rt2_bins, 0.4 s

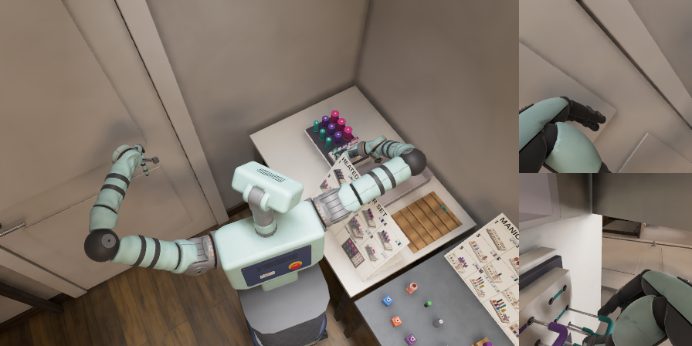R 387 -442 105, 71 14 -68, -19 98 1, 13, tips 12 21 105, 12 57 106, 5 37 57. L 441 330 414, 0 0 -100, -100 0 0, 81, tips 13 10 103, 18 -89 104, 3 -90 105. Base. Camera -431 72 1617, 49 -9 -87, -32 -95 -8

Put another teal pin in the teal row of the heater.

0 128 128 125 128 128 128 255 128 128 128 128 128 128 128 128 128 128 128 128 128 128 128 0 128 128 128 128 128 128 128 128 128 128 128 128
